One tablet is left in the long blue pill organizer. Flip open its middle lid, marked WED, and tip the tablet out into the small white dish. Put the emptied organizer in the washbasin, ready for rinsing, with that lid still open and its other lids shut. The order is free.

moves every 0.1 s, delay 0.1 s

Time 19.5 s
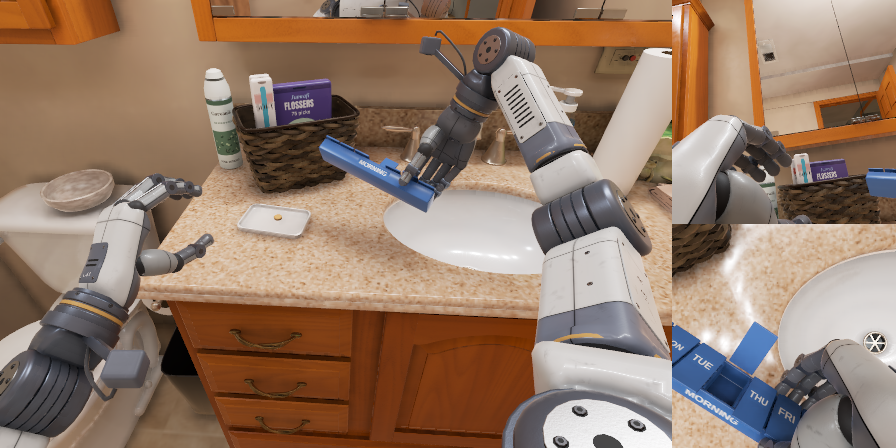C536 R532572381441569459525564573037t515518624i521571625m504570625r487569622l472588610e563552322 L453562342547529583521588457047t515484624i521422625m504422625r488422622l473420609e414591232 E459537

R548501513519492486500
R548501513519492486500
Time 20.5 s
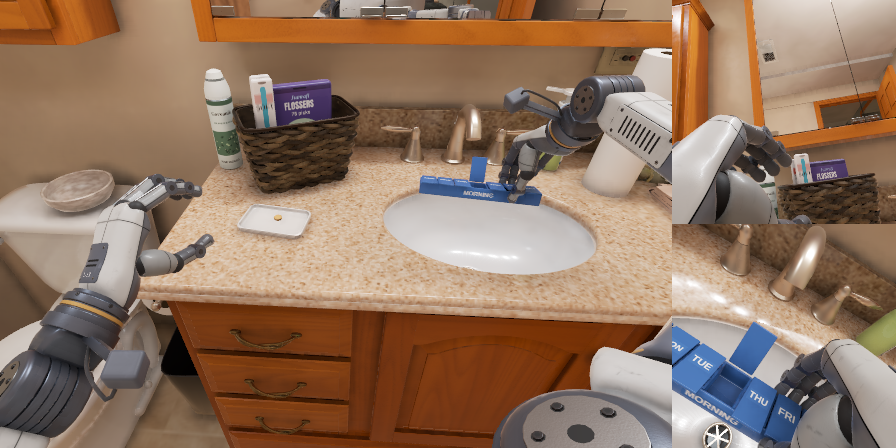C536 R581587394486599502515500599037t515518624i521571625m504570625r487569622l472588610e584539302 L453562342547529583521588457047t515484624i521422625m504422625r488422622l473420609e414591232 E459537

R508544501502500500500
R504545500
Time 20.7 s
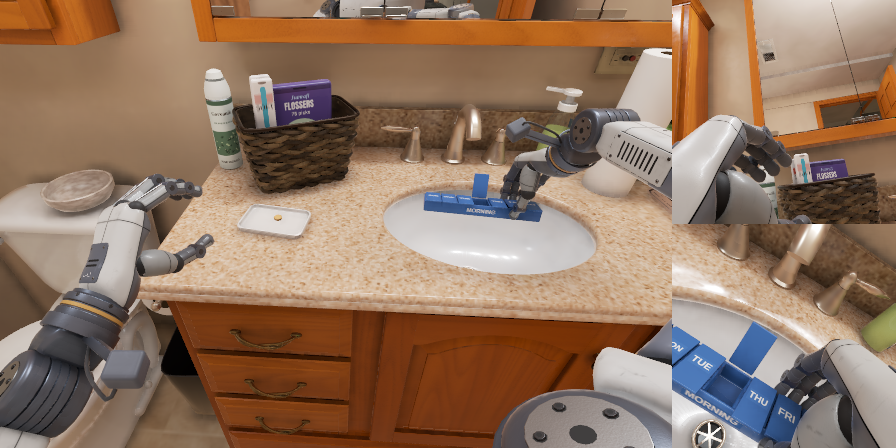C536 R583596394486599503515499599037t515518624i521571625m504570625r487569622l472588610e584541302 L453562342547529583521588457047t515484624i521422625m504422625r488422622l473420609e414591232 E459537

R504544500
R504545500
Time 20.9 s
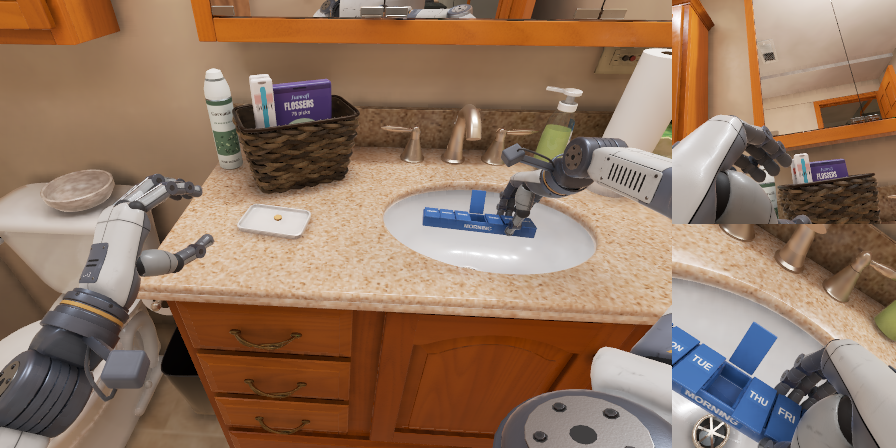C536 R584606394487599504515498599037t515518624i521571625m504570625r487569622l472588610e583543303 L453562342547529583521588457047t515484624i521422625m504422625r488422622l473420609e414591232 E459537

R503545499
R503543499
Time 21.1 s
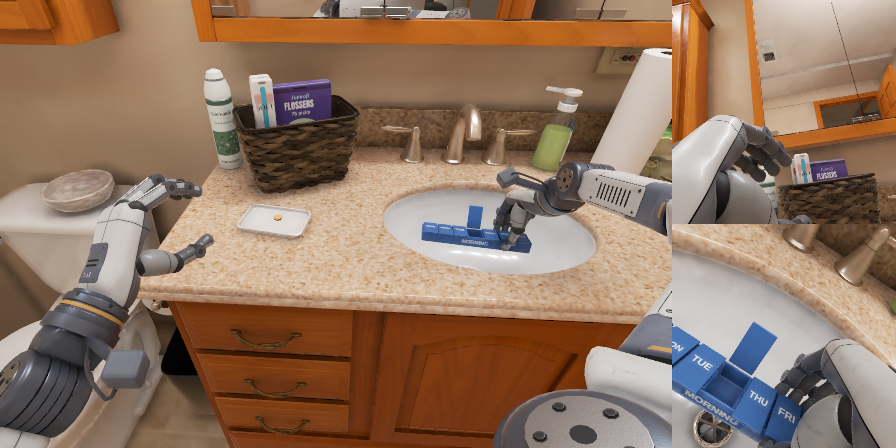C536 R584616394487599504515498599037t515518624i521571625m504570625r487569622l472588610e582545306 L453562342547529583521588457047t515484624i521422625m504422625r488422622l473420609e414591232 E459537

R503540500
R503531500
